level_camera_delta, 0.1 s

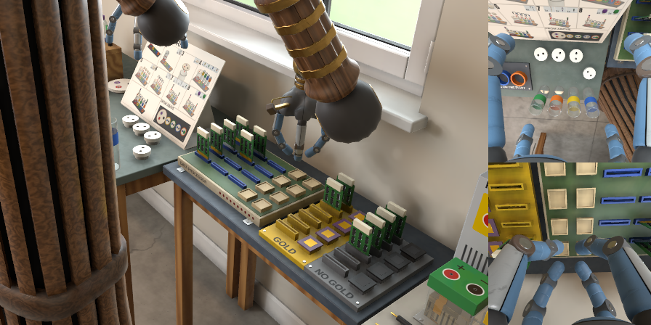R 178 676 1239, 0 100 0, 14 0 99, 32, tips 0 -26 179, 25 0 178, 0 26 179, -26 0 179. L -259 495 1533, 0 100 4, 100 0 -7, 195, tips 0 110 179, 110 0 179, 0 -110 179, -110 0 179. Base. Camera 791, 2 50 86, 100 -5 0

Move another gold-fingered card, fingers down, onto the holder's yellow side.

R462497536500499500500t500500500i500500500m500500500r500500501 L500500500500500500500 B500500500
